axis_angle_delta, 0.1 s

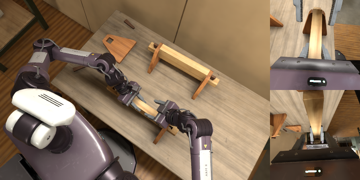R 387 -74 1025, -10 71 -69, -99 -17 -3, 66. L 373 -17 968, 12 -68 -72, -99 -17 0, 36. Base. Camera 152 -200 2017, 23 23 -94, 71 -70 0

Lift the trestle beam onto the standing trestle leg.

right position: -0.6 0.1 -3.2; rotation: -0.83 0.51 0.24 2.1
left position: 0.0 0.0 0.2; rotation: -0.95 -0.30 0.11 0.2; gripper: 0.0
base: 0.0 0.0 0.0
